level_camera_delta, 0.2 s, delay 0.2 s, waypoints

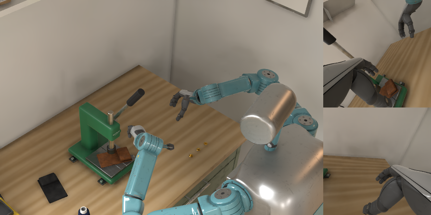R 129 1390 1562, -45 89 -11, -23 0 97, 75, tips 15 2 124, 21 92 126, 4 92 125. L -25 1366 1329, -14 96 25, 35 29 -89, 80, tips 15 1 124, 21 -95 126, 4 -94 126. Camera 1541, 3 66 75, 100 -5 0

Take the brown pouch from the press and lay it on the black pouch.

R500500500500500500501i500501500m500500500 L480580570459495525499t500500501i500500500m500500500
